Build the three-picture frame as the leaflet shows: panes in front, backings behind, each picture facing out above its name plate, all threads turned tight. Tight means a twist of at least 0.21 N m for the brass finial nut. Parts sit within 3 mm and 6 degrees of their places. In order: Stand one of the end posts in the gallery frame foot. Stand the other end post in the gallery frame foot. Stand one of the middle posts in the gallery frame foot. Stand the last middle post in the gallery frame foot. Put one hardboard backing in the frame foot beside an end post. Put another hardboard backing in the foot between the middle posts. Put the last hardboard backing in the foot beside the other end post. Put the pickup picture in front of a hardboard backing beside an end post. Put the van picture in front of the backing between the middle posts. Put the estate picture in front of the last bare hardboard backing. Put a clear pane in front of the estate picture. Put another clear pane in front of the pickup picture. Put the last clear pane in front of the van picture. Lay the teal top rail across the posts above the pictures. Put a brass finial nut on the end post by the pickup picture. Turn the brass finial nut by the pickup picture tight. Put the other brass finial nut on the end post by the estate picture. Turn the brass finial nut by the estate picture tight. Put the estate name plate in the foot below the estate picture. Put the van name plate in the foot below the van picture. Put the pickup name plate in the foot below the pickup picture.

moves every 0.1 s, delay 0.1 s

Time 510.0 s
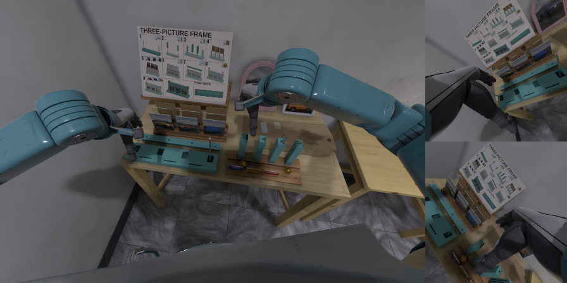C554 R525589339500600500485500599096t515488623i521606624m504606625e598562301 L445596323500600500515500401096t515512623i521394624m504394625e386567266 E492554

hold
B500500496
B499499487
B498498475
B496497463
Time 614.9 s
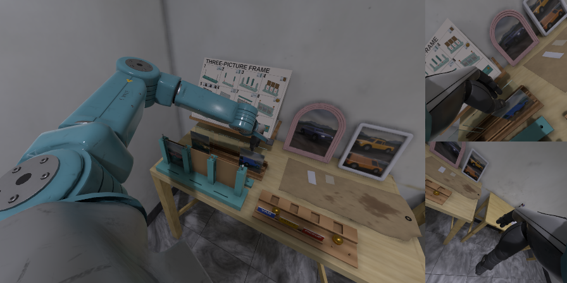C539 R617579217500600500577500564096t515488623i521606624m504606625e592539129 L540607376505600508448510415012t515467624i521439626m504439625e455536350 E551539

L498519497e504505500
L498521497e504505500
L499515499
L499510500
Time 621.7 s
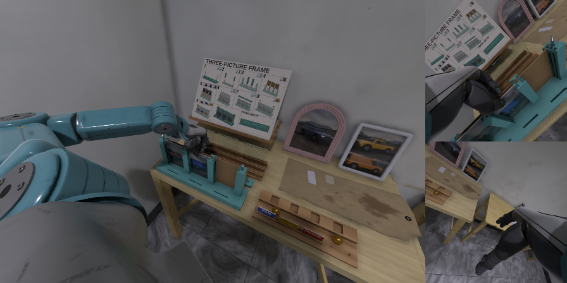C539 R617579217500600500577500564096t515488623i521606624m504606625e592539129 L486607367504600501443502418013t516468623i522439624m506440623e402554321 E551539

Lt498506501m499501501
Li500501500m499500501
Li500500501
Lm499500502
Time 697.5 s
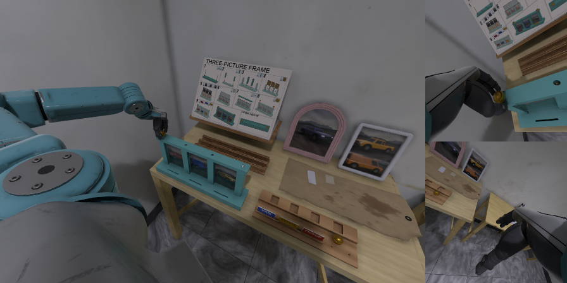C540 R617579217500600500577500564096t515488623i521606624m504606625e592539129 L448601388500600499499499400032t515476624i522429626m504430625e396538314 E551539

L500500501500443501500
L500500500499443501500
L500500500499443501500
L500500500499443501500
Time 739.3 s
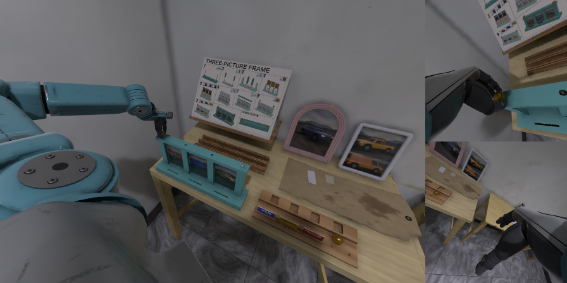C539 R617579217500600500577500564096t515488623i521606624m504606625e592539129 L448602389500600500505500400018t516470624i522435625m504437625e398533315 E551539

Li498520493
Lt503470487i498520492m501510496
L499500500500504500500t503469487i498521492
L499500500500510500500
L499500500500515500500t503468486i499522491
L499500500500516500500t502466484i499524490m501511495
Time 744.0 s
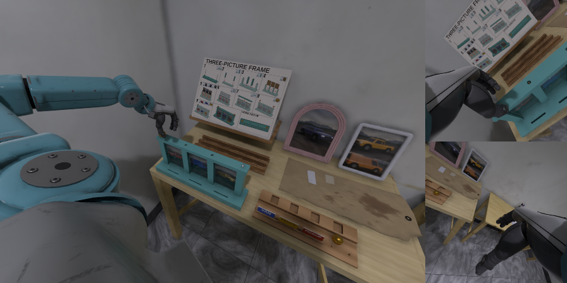C539 R617579217500600500577500564096t515488623i521606624m504606625e592539129 L460595382500600500449500414039t515480625i521426626m504426625e396530312 E551539

L558500466500510499500
L558500466499510499500
L557500467499510500500
L558500467500510500500
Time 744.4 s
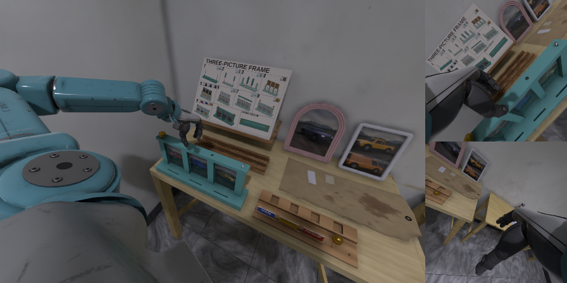C539 R617579217500600500577500564096t515488623i521606624m504606625e592539129 L484595368500600500437500422039t515480625i521426626m504426625e402532321 E551539

L558500466500510500500
L557500466500510500500
L557500467500510500500
L558500467500510499500e555520530
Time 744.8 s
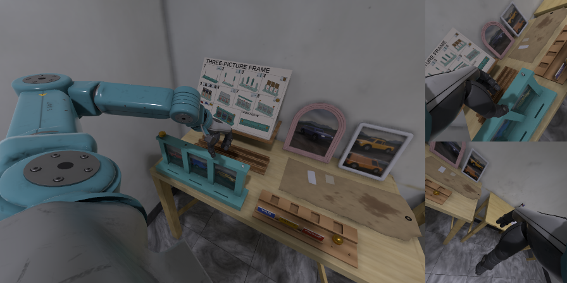C539 R617579217500600500577500564096t515488623i521606624m504606625e592539129 L508595354499600500427500432039t515480625i521426626m504426625e417540336 E551539

L558500466500510499500e560517526
L557500467500510500500
L557500466500510500500
L558499466500510500500
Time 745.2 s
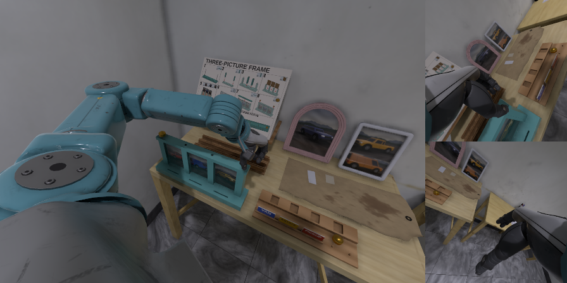C539 R617579217500600500577500564096t515488623i521606624m504606625e592539129 L532594340500600500418500443039t515480625i521426626m504426625e441548347 E551539

L558500466500510500500
L557500467500510499500e564507496
L557500466500510499500e561503491
L557500466500509499500e560502486
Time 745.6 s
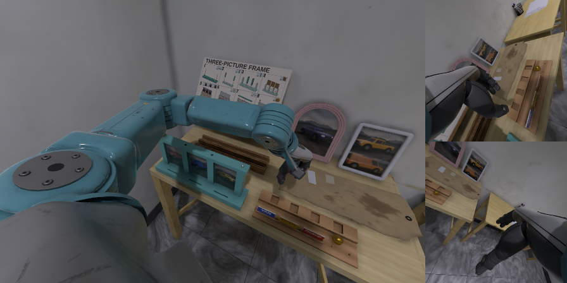C540 R617579217500600500577500564096t515488623i521606624m504606625e592539129 L556594326499600500411499455039t515480625i521426626m504426625e469553349 E551539

L556500467500509499500
L554500469500509499500
L545500474500508499500
L534500480500506499500
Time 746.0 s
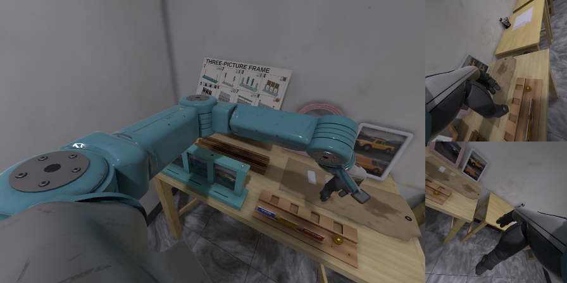C539 R617579217500600500577500564096t515488623i521606624m504606625e592539129 L580595312499600500405499467039t515480625i521426626m504426625e494554342 E551539

L519500489500504499500
hold
hold
hold
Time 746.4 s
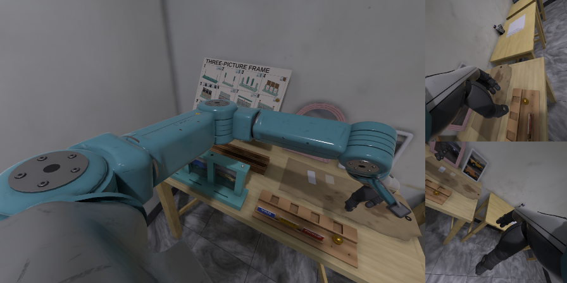C539 R617579217500600500577500564096t515488623i521606624m504606625e592539129 L589595307500600500404500473039t515480625i521426626m504426625e502554337 E551539

hold
B501499500
B504492500
B509483500
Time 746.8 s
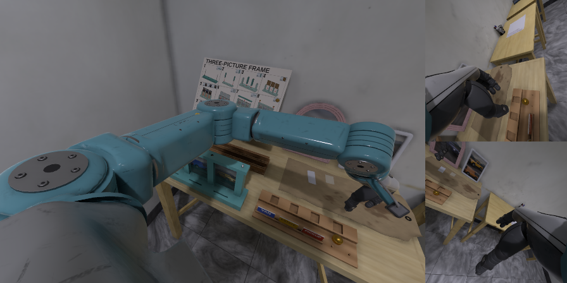C540 R617579217500600500577500564096t515488623i521606624m504606625e592539129 L589594307500600500404500473039t515480625i521426626m504426625e502554337 E551539

B513478500
B510482500
hold
hold
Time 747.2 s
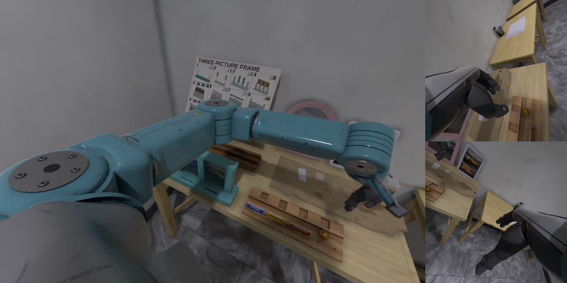C539 R617579217499600500577500564096t515488623i521606624m504606625e590539129 L589595307500600500404500473039t515480625i521426626m504426625e500554337 E551539

hold
hold
hold
hold
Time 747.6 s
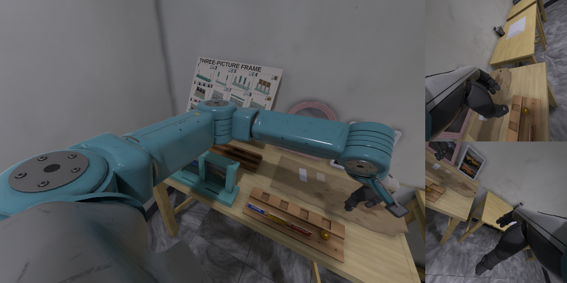C539 R617579217500600500577500564096t515488623i521606624m504606625e591539129 L589595307500600500404500473039t515480625i521426626m504426625e502554337 E551539

hold
hold
hold
L500500500500508500500
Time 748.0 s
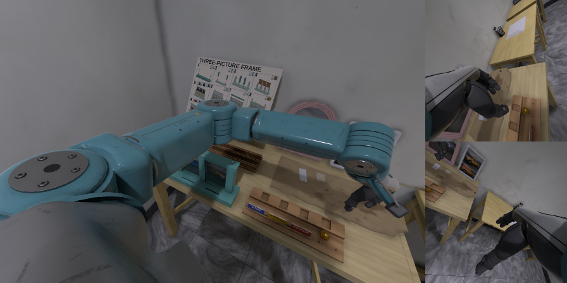C539 R617579217500600500577500564096t515488623i521606624m504606625e592539129 L589595307500600500404500473039t515480625i521426626m504426625e502554337 E551539

L500500501500516500500
L500501502500524500500
L501501501500530500500
L501500501500532500500
